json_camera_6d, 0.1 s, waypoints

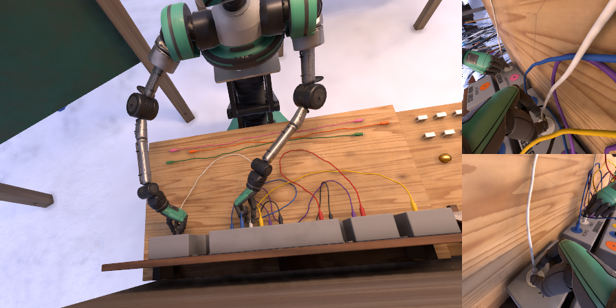R -216 317 978, -5 96 26, 97 -2 26, 0, tips 16 36 124, 16 58 125, 7 45 63, -10 43 56, -22 42 51. L 72 260 946, 25 97 0, 90 -23 -36, 0, tips 16 -36 125, 17 -54 126, 6 -44 67, -10 -41 59, -22 -41 54. Base. Camera 1021, -18 -35 -92
{"right": {"position": [-0.216, 0.317, 0.978], "rotation": [-0.254, -0.268, 0.929, 0.966, -0.018, 0.259], "gripper": 0.000, "thumb": [0.016, 0.036, 0.124], "index": [0.016, 0.058, 0.125], "middle": [0.007, 0.045, 0.063], "ring": [-0.010, 0.043, 0.056], "little": [-0.022, 0.042, 0.051]}, "left": {"position": [0.072, 0.260, 0.946], "rotation": [0.349, -0.092, 0.933, 0.903, -0.233, -0.361], "gripper": 0.000, "thumb": [0.016, -0.036, 0.125], "index": [0.017, -0.054, 0.126], "middle": [0.006, -0.044, 0.067], "ring": [-0.010, -0.041, 0.059], "little": [-0.022, -0.041, 0.054]}, "base": [0.000, 0.000, 0.000]}

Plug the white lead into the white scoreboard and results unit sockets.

{"right": {"position": [-0.216, 0.317, 0.978], "rotation": [-0.259, -0.265, 0.929, 0.965, -0.030, 0.261], "gripper": 0.000, "thumb": [0.017, 0.068, 0.108], "index": [0.023, 0.026, 0.107], "middle": [0.007, 0.045, 0.063], "ring": [-0.010, 0.043, 0.056], "little": [-0.022, 0.042, 0.051]}, "left": {"position": [0.077, 0.269, 0.941], "rotation": [0.357, -0.080, 0.931, 0.901, -0.232, -0.365], "gripper": 0.000, "thumb": [0.016, -0.046, 0.122], "index": [0.018, -0.044, 0.123], "middle": [0.006, -0.044, 0.067], "ring": [-0.010, -0.041, 0.060], "little": [-0.021, -0.040, 0.054]}, "base": [0.001, 0.000, 0.000]}
